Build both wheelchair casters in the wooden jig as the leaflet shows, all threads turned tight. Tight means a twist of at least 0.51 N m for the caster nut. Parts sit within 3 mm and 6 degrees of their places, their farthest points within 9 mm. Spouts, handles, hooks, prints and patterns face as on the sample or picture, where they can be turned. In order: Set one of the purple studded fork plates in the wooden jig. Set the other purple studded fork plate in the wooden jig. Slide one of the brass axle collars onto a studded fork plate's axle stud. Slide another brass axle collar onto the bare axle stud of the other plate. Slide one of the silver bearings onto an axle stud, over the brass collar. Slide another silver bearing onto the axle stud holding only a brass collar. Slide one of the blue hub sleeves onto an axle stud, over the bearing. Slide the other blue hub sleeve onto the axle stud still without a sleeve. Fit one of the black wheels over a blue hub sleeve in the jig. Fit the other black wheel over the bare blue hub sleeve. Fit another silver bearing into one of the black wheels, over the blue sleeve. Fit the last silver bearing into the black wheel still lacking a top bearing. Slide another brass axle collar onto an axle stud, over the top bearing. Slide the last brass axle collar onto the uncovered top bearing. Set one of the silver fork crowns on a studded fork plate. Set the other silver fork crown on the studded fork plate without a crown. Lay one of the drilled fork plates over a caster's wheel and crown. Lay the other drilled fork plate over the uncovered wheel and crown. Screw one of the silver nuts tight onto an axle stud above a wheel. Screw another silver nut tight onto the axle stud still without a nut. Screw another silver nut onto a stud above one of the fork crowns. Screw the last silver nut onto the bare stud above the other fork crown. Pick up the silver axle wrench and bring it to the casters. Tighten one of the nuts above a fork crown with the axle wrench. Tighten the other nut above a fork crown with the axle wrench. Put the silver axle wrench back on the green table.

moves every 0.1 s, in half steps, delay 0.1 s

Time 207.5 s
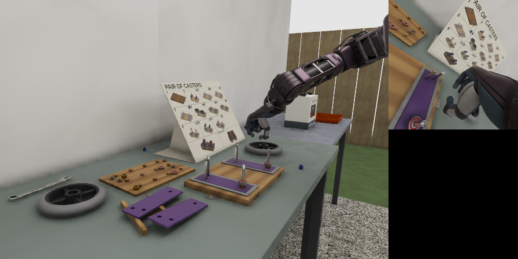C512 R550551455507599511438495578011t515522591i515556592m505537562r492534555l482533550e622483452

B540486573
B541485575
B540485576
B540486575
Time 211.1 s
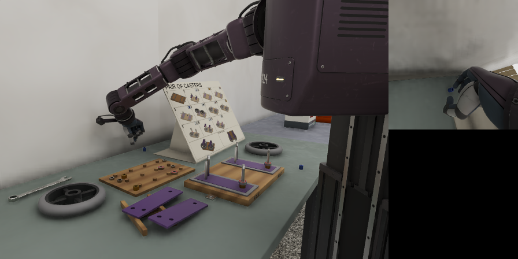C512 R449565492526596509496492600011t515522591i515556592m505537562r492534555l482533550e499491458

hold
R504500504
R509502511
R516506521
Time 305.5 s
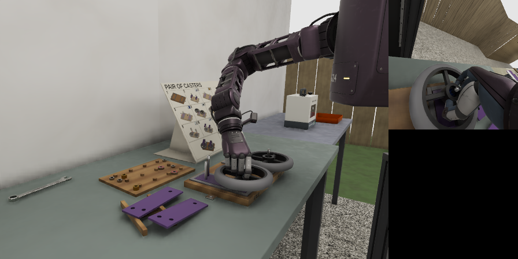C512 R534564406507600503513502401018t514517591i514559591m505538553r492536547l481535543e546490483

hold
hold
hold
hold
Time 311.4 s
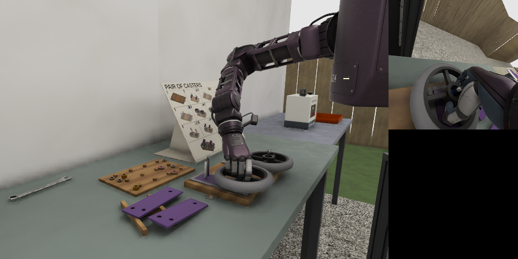C512 R535565405507600503513503401025t512512591i514563591m505538553r492536547l481535543e545490482

R500500498
R500498498
R500496498
R502490498i500501500m500500501r500500501l500500501
R502484498m500499505r500498503
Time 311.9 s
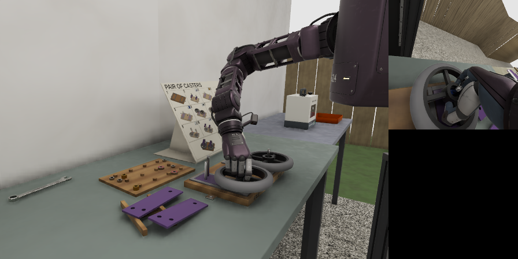C512 R535565405507600503513503401026t513513591i514564591m505538553r492536547l481535543e545490482

R502480498m500500505r500499503l501498503
R502480498m500500505r500498505l500499503
R500484498t501501500i500501501m500500505l501499505
Rr500500503
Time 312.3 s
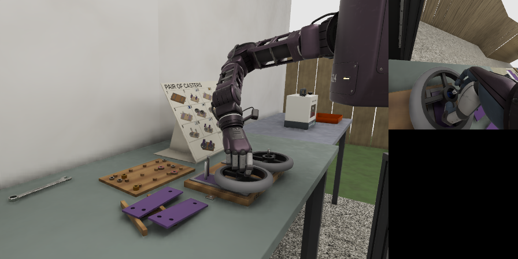C512 R535561405507600503513503401026t513513591i514565591m505537558r492534552l482534546e545488483

R500498498m500499503r500500502l501499502
Rr500500502l500500501
Rm500500501
R504500498498488502500l500500501
R506500499495462509500
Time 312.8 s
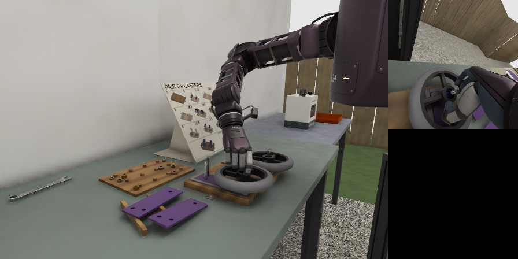C512 R535560405507600503513503401025t513513591i514566592m505536562r492534555l482533549e546488483

R508500499493438513500
R506502497495426507500
R502504498498424502500e462506461
R500504498500426500500
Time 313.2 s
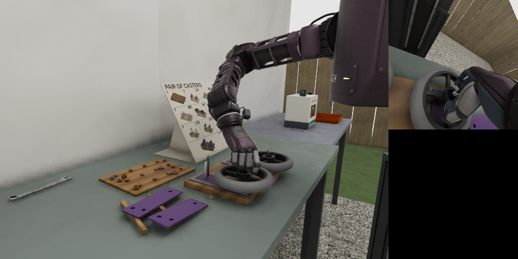C512 R536561406500600501548501413025t513513591i514566592m505537562r492534555l482533550e543489480

R500506498500436500500
R502506498500462500500
R502506498
hold
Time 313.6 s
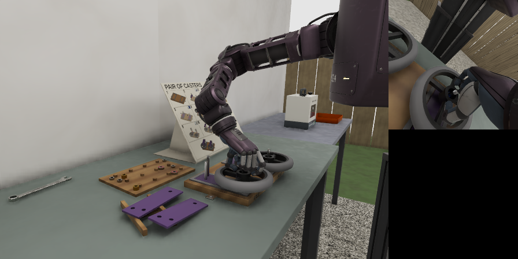C512 R535562405500600500580500440025t513513591i514566592m505537562r492534555l482533550e536491473

hold
hold
Rt500504500i500495500
R500502498
Ri500495500
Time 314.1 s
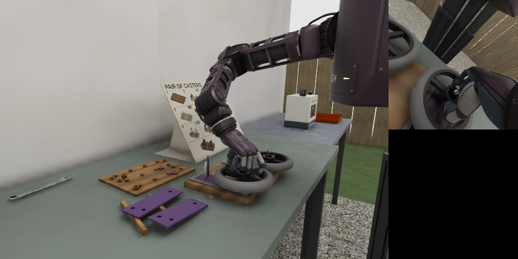C512 R535562405500600500581500441024t513514591i514565592m505537562r492534555l482533550e536491472

R502502498t500498500i501495500
R502504498t500499500i501498499
R502506498t500503499i501495498m500500498r500500499l500500499
R502508500t500508498i501494497m500500497r500500497l500500498
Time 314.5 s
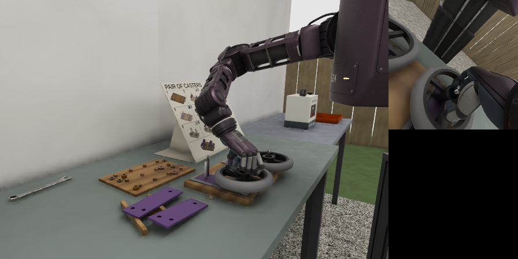C512 R535563405500600500580500441021t513514591i514560592m505537562r492534555l482533550e536491472

R502510500t501508498i501494498l501500498
R502514500t501509498i501492498m500500497l501500498
R502516498t501508499r500500498l501501498
R502520500m500500497r500500498
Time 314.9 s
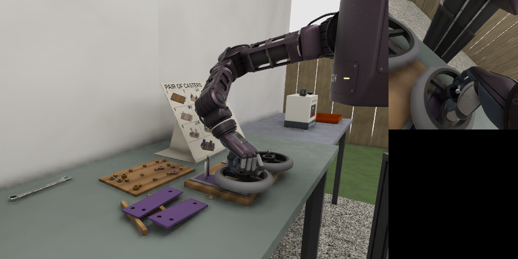C512 R535564405499600500580501441019t514517590i514560590m505537559r492534552l482533548e536492472

R502526500i501491498r500500498l500500498e497508494
R502526500
R502526500i501491499m500500498r500500498l500500498
R502526500500500498500
